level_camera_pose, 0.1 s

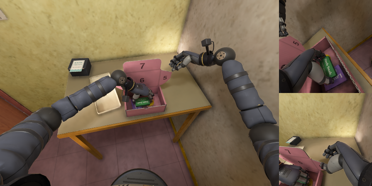R 172 432 504, -72 69 -8, -9 1 100, 23, tips 15 28 124, 21 66 125, 4 65 125, -12 66 121, -28 68 109. L 17 599 400, 2 100 0, -99 2 -16, 76, tips 15 -1 125, 21 -91 126, 4 -92 125, -13 -91 122, -27 -89 109. Base. Head 3 52. Camera 1442, 0 79 61, 100 0 0
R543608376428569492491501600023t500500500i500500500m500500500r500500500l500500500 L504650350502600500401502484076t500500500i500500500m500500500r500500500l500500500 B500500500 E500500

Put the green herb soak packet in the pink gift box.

R543608376428569493491501600023 L504651350502600501401503484061t500489501i500506501m500504500r500503499
